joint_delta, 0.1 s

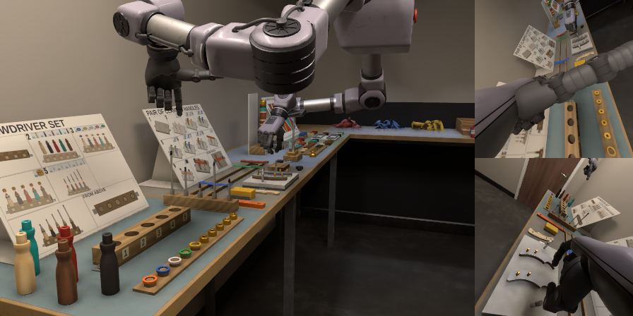R joints -10 41 94 -103 74 101, 346 -296 947, 1 0 -100, 26 96 0, 17, tips 15 24 109, 23 69 110, 5 43 74, -11 40 66, -27 38 59. L joints 7 56 108 -102 87 138, 390 329 1122, -9 15 -99, -49 85 17, 76, tips 122 -1 32, 30 -143 97, 5 -40 64, -11 -38 59, -27 -36 55. Torso joints 763. Base. Camera -73 1118 1196, 36 -92 -18, -93 -37 0

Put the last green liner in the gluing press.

R504505495506503498499t500500500i500500500m500500500r500500500l500500500 Lt500500500i500500500m500500501r500501500l500501501 B500500500
